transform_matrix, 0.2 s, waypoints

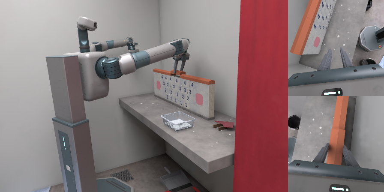R 814 -207 303, 17 37 -91, 91 -42 0, 56. L 776 209 340, -1 -41 -91, -100 1 0, 34. Base. Camera -785 -1245 592, 72 65 -25, 66 -75 -6
right matrix: 0.382 0.908 0.170 0.814 0.830 -0.418 0.369 -0.207 0.407 0.000 -0.914 0.303; gripper: 0.056
left matrix: -0.006 -1.000 -0.006 0.776 -0.912 0.008 -0.410 0.209 0.410 0.003 -0.912 0.340; gripper: 0.034
base: 0.000 0.000 0.000

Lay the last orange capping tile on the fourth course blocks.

right matrix: 0.382 0.908 0.171 0.813 0.830 -0.418 0.370 -0.207 0.407 0.001 -0.913 0.284; gripper: 0.045
left matrix: -0.006 -1.000 -0.005 0.776 -0.912 0.008 -0.409 0.209 0.409 0.002 -0.912 0.340
